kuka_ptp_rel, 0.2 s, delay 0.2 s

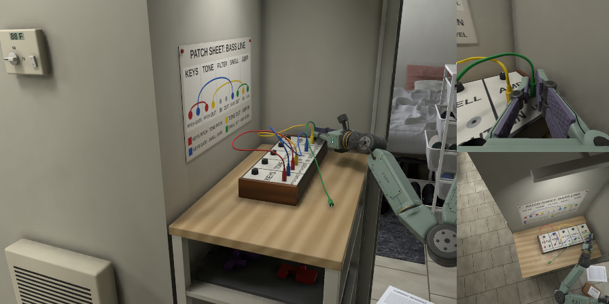R joints -119 44 90 141 147 41 -21, 687 223 84, 99 7 -8, 8 -100 2, 11. Torso joints 610. Base. Camera -404 1111 484, 85 -41 -32, -44 -90 -3

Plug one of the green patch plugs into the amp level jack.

PTP_REL {A1 0.03, A2 -0.03, A3 0.08, A4 -0.11, A5 0.05, A6 -0.05, A7 0.03}
GRIP(21.2)
